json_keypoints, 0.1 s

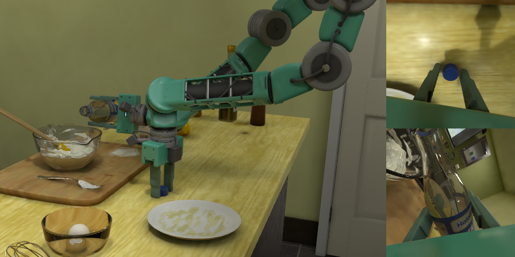R 611 -21 1047, 100 0 0, 0 -21 98, 64. L 330 210 912, 0 0 -100, -32 -95 0, 44. Base. Camera 0 1405 1404, 20 -95 -25, -97 -22 4
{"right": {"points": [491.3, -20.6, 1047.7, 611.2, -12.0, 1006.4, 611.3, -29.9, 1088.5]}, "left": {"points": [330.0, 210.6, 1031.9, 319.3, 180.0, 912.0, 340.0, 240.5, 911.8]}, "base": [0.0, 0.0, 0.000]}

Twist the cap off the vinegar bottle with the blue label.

{"right": {"points": [491.3, -23.2, 1051.7, 611.3, -19.0, 1014.7, 611.3, -28.2, 1088.7]}, "left": {"points": [330.8, 210.5, 1032.4, 320.1, 179.9, 912.5, 340.9, 240.5, 912.3]}, "base": [-0.2, -0.2, 0.000]}
